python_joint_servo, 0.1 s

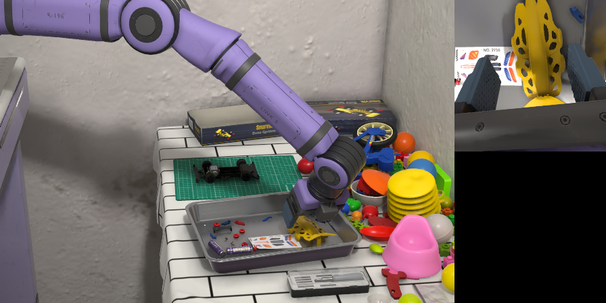R joints 22 83 -6 45 32 77 38, 950 -301 57, -15 53 -83, 97 24 -2, 74. Camera 635 -1597 777, 11 91 -40, 99 -12 0
arm.servo_j([0.377, 1.456, -0.102, 0.794, 0.557, 1.340, 0.670])
arm.gripper.move(0.074)

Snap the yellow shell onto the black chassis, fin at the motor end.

arm.servo_j([0.431, 1.471, 0.053, 0.790, 0.401, 1.298, 0.726])
